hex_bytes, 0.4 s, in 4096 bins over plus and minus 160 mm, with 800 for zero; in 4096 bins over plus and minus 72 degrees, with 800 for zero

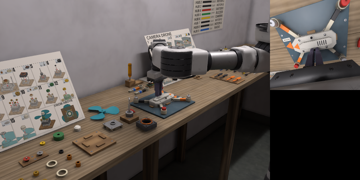R 109 457 1133, 2 100 6, -70 5 -71, 6. Base. Camera 504, 0 36 93, 100 0 0

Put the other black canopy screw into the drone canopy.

8008008097FB805800DAC800800800
